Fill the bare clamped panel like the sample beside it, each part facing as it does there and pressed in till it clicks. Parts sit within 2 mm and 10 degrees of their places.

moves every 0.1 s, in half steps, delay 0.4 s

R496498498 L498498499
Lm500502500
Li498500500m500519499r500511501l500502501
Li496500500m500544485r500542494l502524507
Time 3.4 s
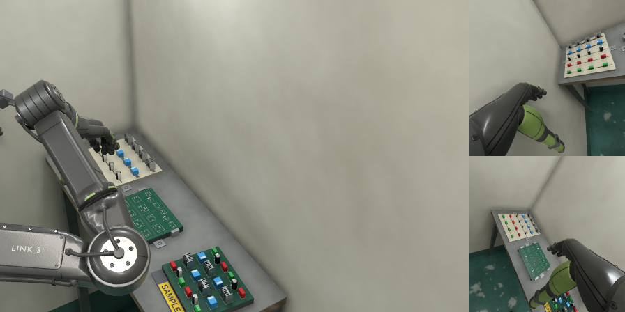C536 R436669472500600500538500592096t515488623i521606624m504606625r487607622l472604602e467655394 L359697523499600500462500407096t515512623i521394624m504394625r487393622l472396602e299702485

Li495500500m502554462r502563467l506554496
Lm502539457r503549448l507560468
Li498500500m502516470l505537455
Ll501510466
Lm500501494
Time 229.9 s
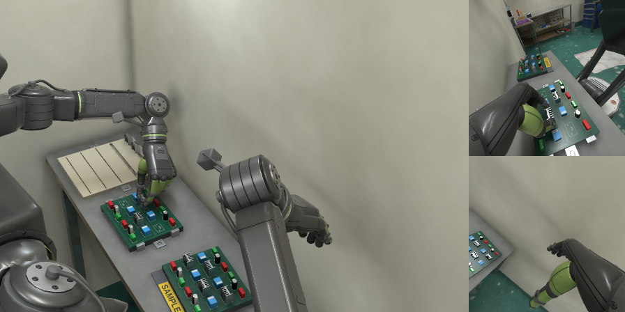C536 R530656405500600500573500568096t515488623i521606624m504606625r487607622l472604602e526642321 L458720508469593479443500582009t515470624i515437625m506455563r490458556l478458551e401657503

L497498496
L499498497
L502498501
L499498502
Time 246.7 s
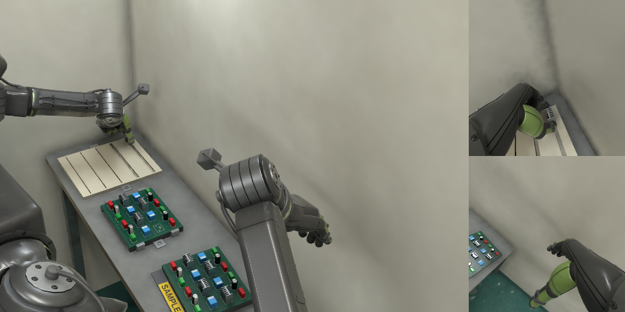C536 R530656405500600500573500568096t515488623i521606624m504606625r487607622l472604602e526642321 L436723579531593521556500417018t514476625i515430626m507457574r490460566l479461560e375657506

L499500497t501485495i502515495m500500497r500500497l500500497
Lt502481494i503518493l501500497
Li503517494m500500497r500500497
L498498499m500500497r500500497l501499498
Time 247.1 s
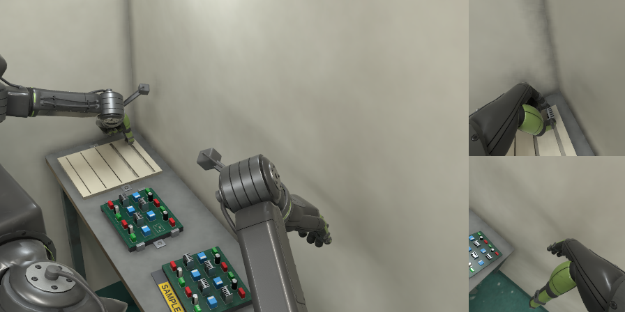C536 R530656405500600500573500568096t515488623i521606624m504606625r487607622l472604602e526642321 L436723579530593522558500418010t515471625i515435626m507457574r490460566l479461560e375657506

Lm500500497l500500498
Lt501482495m500500497r500500497l500500498
Lm500500497l500500498
L498492499m500500497r500499497l500499498
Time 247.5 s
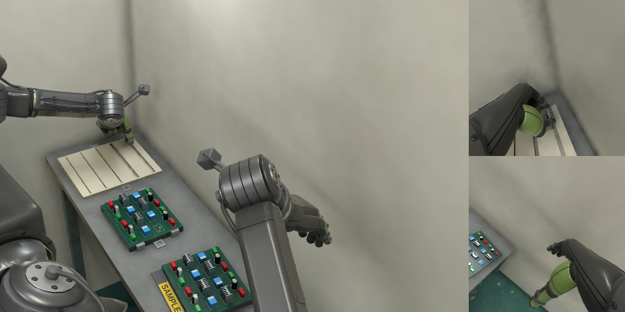C536 R530656405500600500573500568096t515488623i521606624m504606625r487607622l472604602e526642321 L436724579530593522558500418009t515471624i516437625m507457571r490460562l479461556e375657506

L499484497
L501466494500504500500m500500497l500499498
L503452486498514499500t502482494m500499498r499499499
L510454469498534499500e454468505
L516468449500554500500
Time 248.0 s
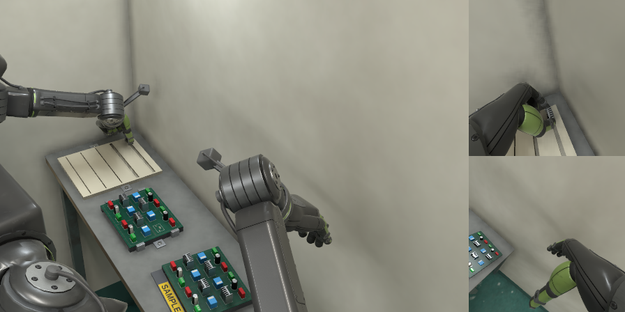C536 R530656405500600500573500568096t515488623i521606624m504606625r487607622l472604602e526642321 L436723579530593522558500418009t515471624i516437625m507456566r491460559l479460553e375657506

L523482431501574498500m500499499r500499499l500499499
L527494419499586497500
L530498414498592499500
L533500413500592500500e472478497
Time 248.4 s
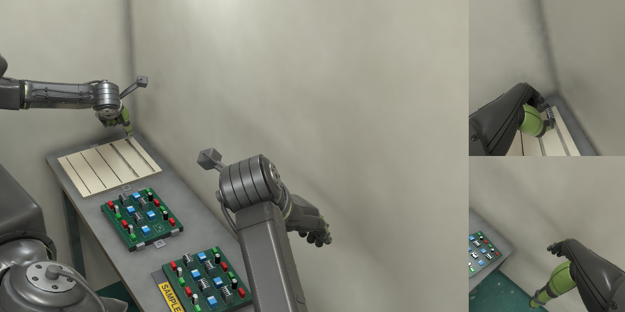C536 R530656405500600500573500568096t515488623i521606624m504606625r487607622l472604602e526642321 L438715575533593517547500412009t515470624i515437625m507456564r490458557l478459551e369652507

L532498424501582498500e490476502
L527496437499570497500e502478505
L525496441499566497500e509492505
L525496441501564498500
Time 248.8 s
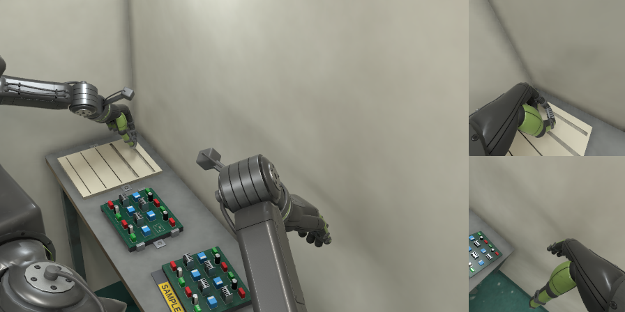C536 R530656405500600500573500568096t515488623i521606624m504606625r487607622l472604602e526642321 L444713558537593495488500401009t515470624i515437625m507455563r490458556l478458551e356648505

L525496441500564500500
L524500438500566500500
L531498426500576500500
L536496415500588500500
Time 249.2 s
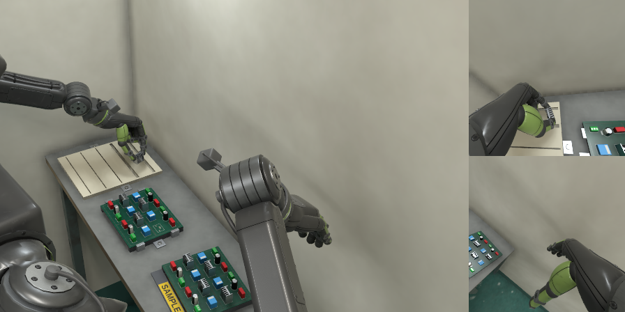C536 R530657405500600500573500568096t515488623i521606624m504606625r487607622l472604602e526642321 L450713543529593477437500422009t515470624i515437625m507455563r490458556l478458551e355644506

L537496409500594500500
L538498407501596498500
L538498407501596498500
L536498408500592500500
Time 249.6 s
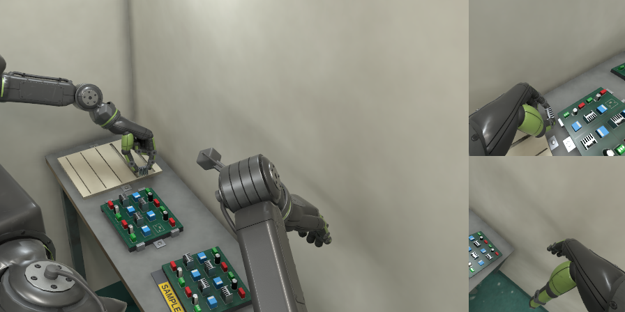C536 R530656405500600500573500568096t515488623i521606624m504606625r487607622l472604602e526642321 L455714529514593466407500463009t515470624i515437625m507455563r490458556l478458551e361648507

L533502413500586500500e615506484
L528512422502578501500
L519520442502558501500
L510528464499536502500
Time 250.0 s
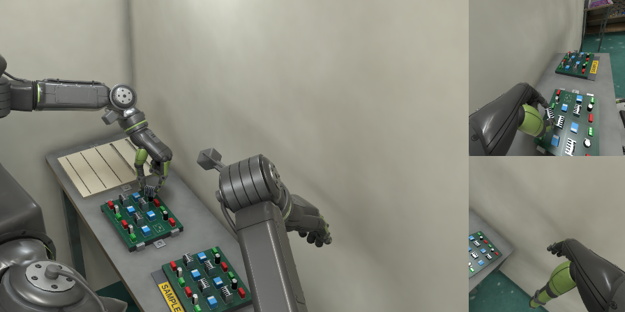C536 R530656405500600500573500568096t515488623i521606624m504606625r487607622l472604602e526642321 L463714509488593465405500533009t515470624i515437625m507455563r490458556l478458551e381655507

L502522483500516500500
L498514495
L496504500500500500500
L497500501
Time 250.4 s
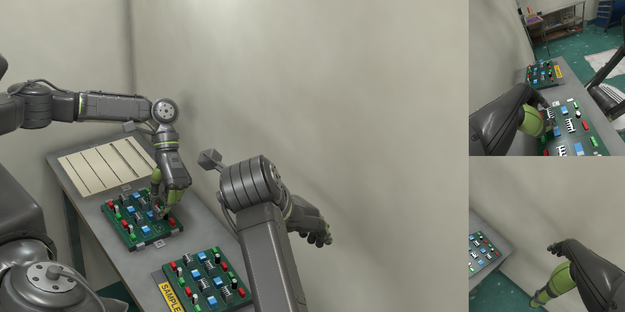C536 R530656405500600500573500568096t515488623i521606624m504606625r487607622l472604602e526642321 L469717493471593477438499578009t515470624i515437625m507455563r490458556l478458551e402657502

hold
hold
L498502499500498500500t503482495r500499500
L498506499500496500500
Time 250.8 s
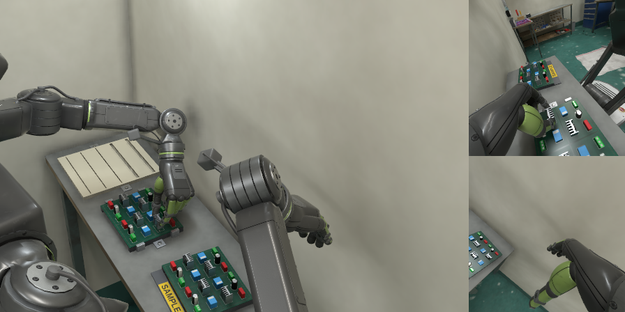C536 R530656405500600500573500568096t515488623i521606624m504606625r487607622l472604602e526642321 L470720491469593479444499583009t515470624i515437625m507455563r490458556l478458551e406658500

hold
L497502501
L496500498
L497500496
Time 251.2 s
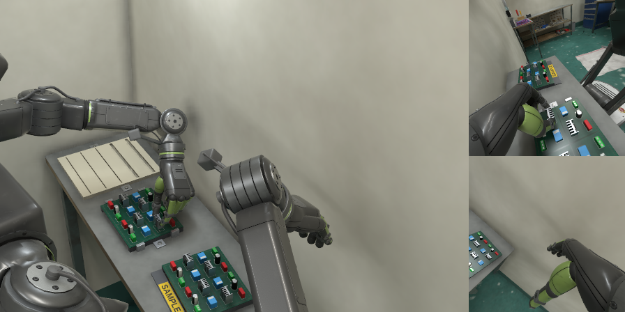C536 R530656405500600500573500568096t515488623i521606624m504606625r487607622l472604602e526642321 L470721491469593479443499582009t515470624i515437625m507455563r490457556l478458551e406659500

L498498499
L499498502
hold
L496498500
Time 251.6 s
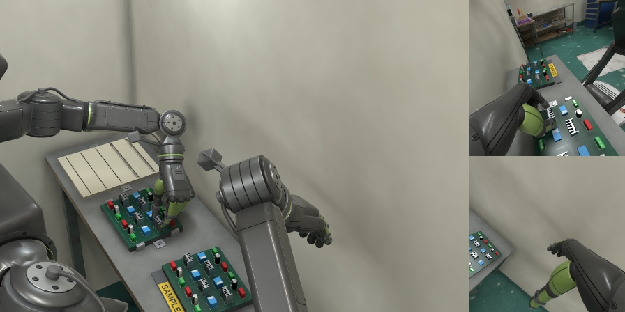C536 R530656405500600500573500568096t515488623i521606624m504606625r487607622l472604602e526642321 L470722491469593479442499582010t516470624i515437625m507455563r490457556l478458551e406659500

hold
L498500499
hold
hold
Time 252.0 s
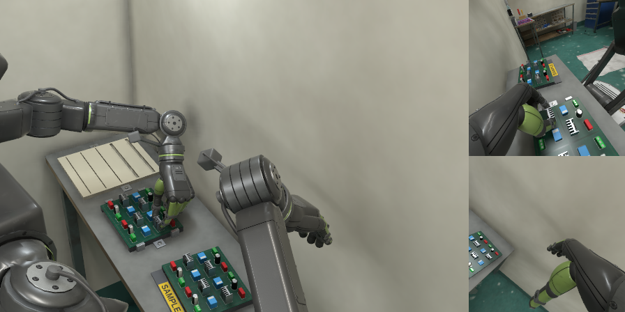C536 R530656405500600500573500568096t515488623i521606624m504606625r487607622l472604602e526642321 L470722491469593479442499582009t516470624i515437625m507455563r490457556l478458551e406659500

hold
hold
hold
L496498500
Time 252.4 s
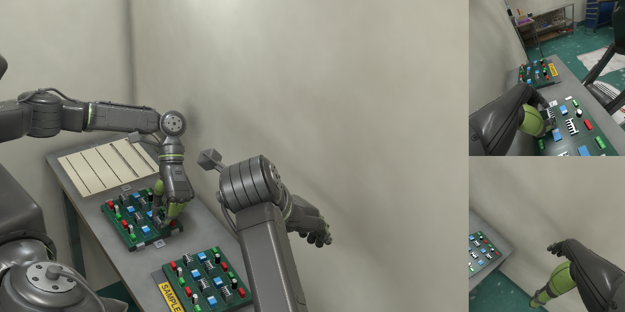C536 R530656405500600500573500568096t515488623i521606624m504606625r487607622l472604602e526642321 L470722491469593479442499582009t516470624i515437625m507455563r490457556l478458551e406659500

hold
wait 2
L496508498t503472489i505526489m500500501l500500501
L495516497t504462482i507535482
L495520497i507535482
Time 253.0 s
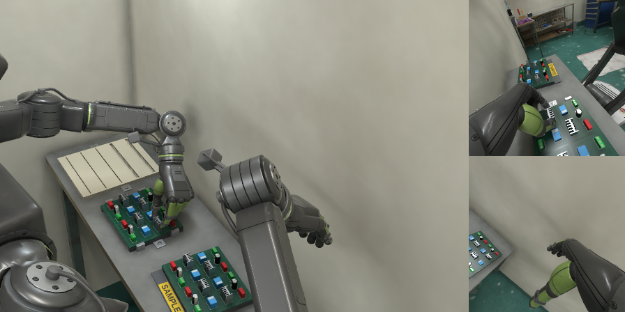C536 R530656405500600500573500568096t515488623i521606624m504606625r487607622l472604602e526642321 L470722491469593479442499582009t516470624i515437625m507455563r490457556l478458551e406659500

L493524496t504462482
L493526496i507536481m500500499l501500500
L491524495
L493514496
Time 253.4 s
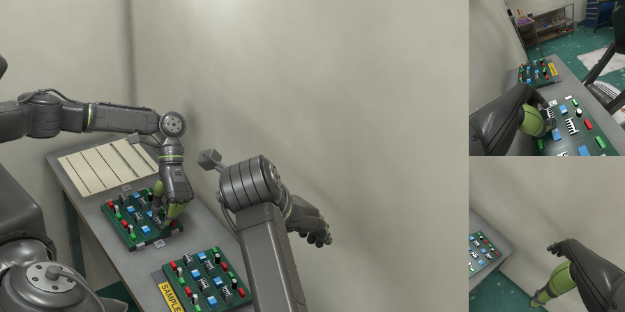C536 R530656405500600500573500568096t515488623i521606624m504606625r487607622l472604602e526642321 L470723491469593479442500581009t516470624i515438625m507455563r490457556l478458551e406660500

L494504499
L494498499
L496494500
hold
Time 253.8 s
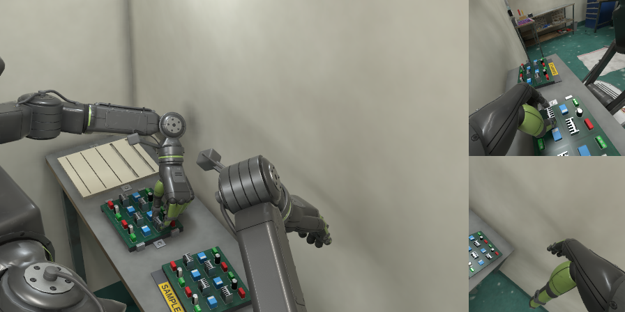C536 R530656404500600500573500568096t515488623i521606624m504606625r487607622l472604602e526642321 L470723491470593479442500581009t517470624i516438625m507455563r490457556l478458551e407660499

hold
Lt502479493i503520493
Lt501500500i500501500
Lt500502500i500498500
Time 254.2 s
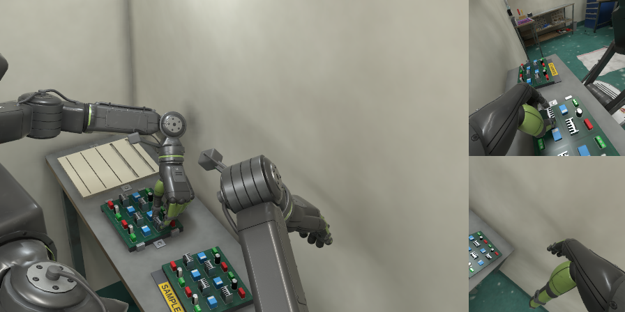C536 R530657405500600500573500568096t515488623i521606624m504606625r487607622l472604602e526642321 L470723491469593479442499582009t516470624i516438625m507455562r490457556l478458551e406660500

Lt500504500i500497500
Lt500504500i500497500
hold
Lm500501503r500501502l500501501
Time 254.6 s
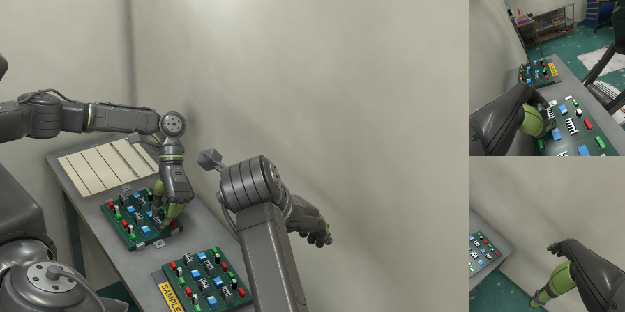C536 R530656405500600500573500568096t515488623i521606624m504606625r487607622l472604602e526642321 L470723491469593479442499581011t516471625i516436626m507455562r490457556l478458551e406660500

Lm500501506r500500504l501502505
L498494499r500501504l500501503
L498490499t500499500i500499500m499500506l501502503
L498478499m499500502r500503504l501502503e499486506
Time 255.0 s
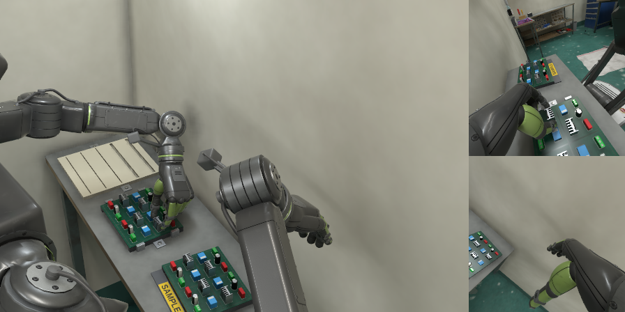C536 R530656405500600500573500568096t515488623i521606624m504606625r487607622l472604602e526642321 L470722491469593479442499581017t516475625i515433626m507455563r490457556l478458551e406660500

L496462500m500500502r500502504e492478511
L491450504501496498500m500500502l500500502
L484446509502492496500r500500502
L466442521506484494500t499511500i499489500m500500502r500500502l500500501
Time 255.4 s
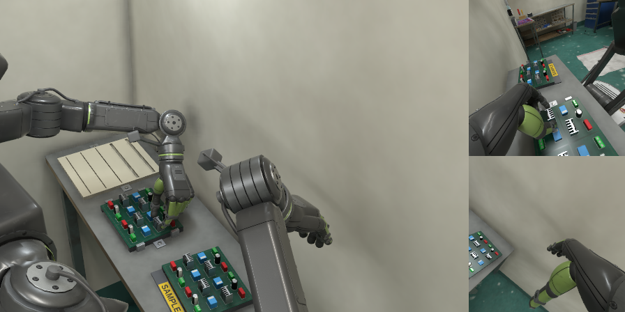C536 R530656405500600500573500568096t515488623i521606624m504606625r487607622l472604602e526642321 L470721491469593479442499582016t516475625i516432626m506456570r490458561l479461556e406659500

L444442533508470489500t499517500i499483500m500500502l500500501
L421442546513458484500m500500502l500500501
L405442556518452483500e340456512
L400442560522448484500e340448494
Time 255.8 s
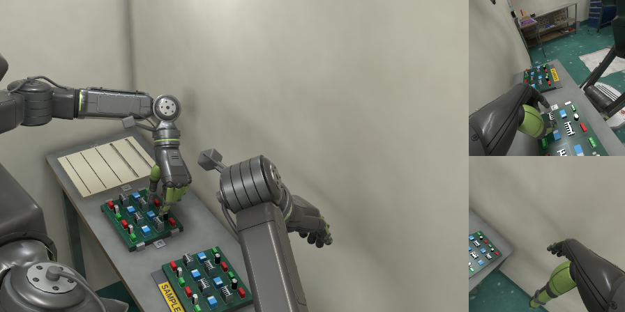C536 R530656405500600500573500568096t515488623i521606624m504606625r487607622l472604602e526642321 L468711493472594479439499579017t516475625i515431626m506456572r490460565l479461558e401655504

L400446560524446485500e348448475
L411458552522452489500
L428474541517462493500
L450488530514472496500
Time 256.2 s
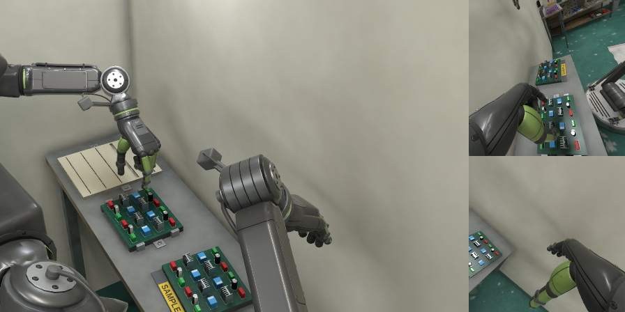C536 R530656405500600500573500568096t515488623i521606624m504606625r487607622l472604602e526642321 L451698504489598485417499555041t515491625i514415626m506456574r490460566l479461559e371647508

L473494517508484498500
L487498507503494499500
hold
L498498499
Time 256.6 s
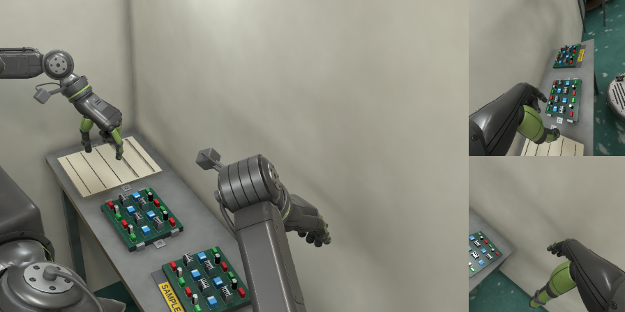C536 R530656405500600500573500568096t515488623i521606624m504606625r487607622l472604602e526642321 L434691515499600498403500525041t515492625i514415626m506456574r490460566l479461559e343638502

hold
hold
hold
hold
L501498498
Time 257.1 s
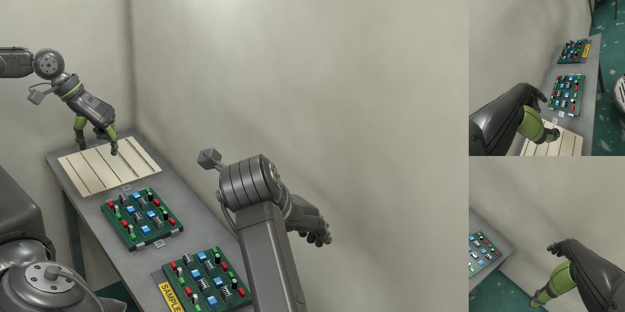C536 R530656405500600500573500568096t515488623i521606624m504606625r487607622l472604602e526642321 L431691517500600500402500520041t515492625i514415626m506456574r490460566l479461559e338636499

hold
L499498497
hold
hold
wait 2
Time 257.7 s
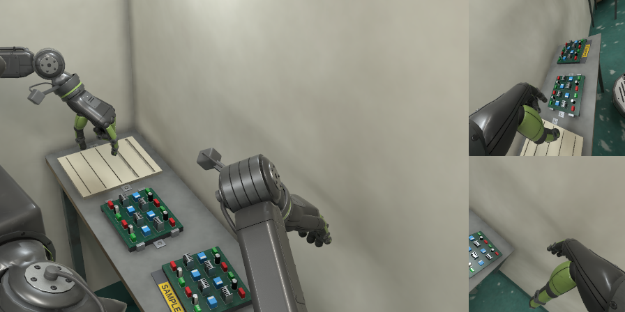C536 R530656405500600500573500568096t515488623i521606624m504606625r487607622l472604602e526642321 L432691517500600500402500520041t515492625i514415626m506456574r490460566l479461559e339636500

hold
hold
hold
hold
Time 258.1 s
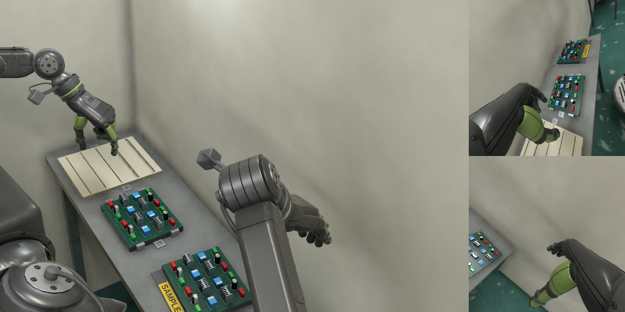C536 R530656405500600500573500568096t515488623i521606624m504606625r487607622l472604602e526642321 L432691517500600500402500520041t515492625i514415626m506456574r490460566l479461559e339636500

hold
hold
hold
hold
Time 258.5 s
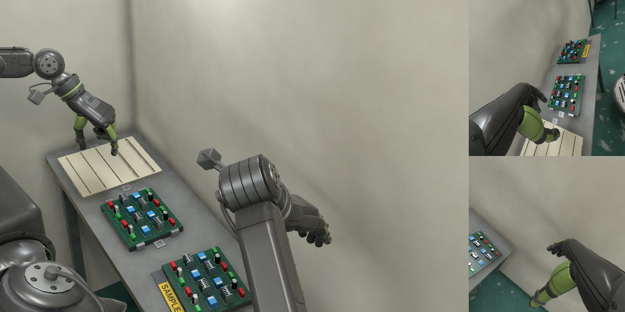C536 R530656405500600500573500568096t515488623i521606624m504606625r487607622l472604602e526642321 L432691517500600500402500520041t515492625i514415626m506456574r490460566l479461559e339636500

done
